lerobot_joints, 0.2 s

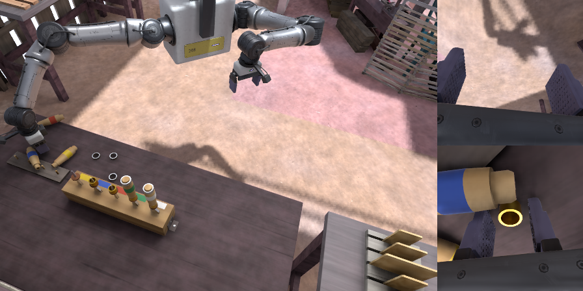R joints 44 103 -83 70 115 -59 -143, 209 -808 26, 0 0 -100, -97 -23 0, 40. L joints 104 18 -85 103 105 -96 86, 448 3 277, 0 0 -100, 0 -100 0, 94. Torso joints 259. Base. Camera 1151 -518 983, -53 32 -79, 45 89 6
{"right_j1.pos": 44.1, "right_j2.pos": 102.7, "right_j3.pos": -83.2, "right_j4.pos": 70.1, "right_j5.pos": 114.9, "right_j6.pos": -58.7, "right_j7.pos": -142.6, "right_grip.pos": 43, "left_j1.pos": 103.9, "left_j2.pos": 18.3, "left_j3.pos": -85.1, "left_j4.pos": 102.7, "left_j5.pos": 105.0, "left_j6.pos": -96.0, "left_j7.pos": 85.7, "left_grip.pos": 100, "t1.pos": 259.4, "forward.pos": 0.0, "left.pos": 0.0, "turn_left.pos": 0.0}

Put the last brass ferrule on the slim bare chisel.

{"right_j1.pos": 43.9, "right_j2.pos": 101.9, "right_j3.pos": -84.3, "right_j4.pos": 69.5, "right_j5.pos": 115.4, "right_j6.pos": -57.4, "right_j7.pos": -143.0, "right_grip.pos": 43, "left_j1.pos": 103.9, "left_j2.pos": 18.3, "left_j3.pos": -85.1, "left_j4.pos": 102.7, "left_j5.pos": 105.0, "left_j6.pos": -96.0, "left_j7.pos": 85.7, "left_grip.pos": 100, "t1.pos": 259.5, "forward.pos": 0.1, "left.pos": 0.0, "turn_left.pos": 0.0}
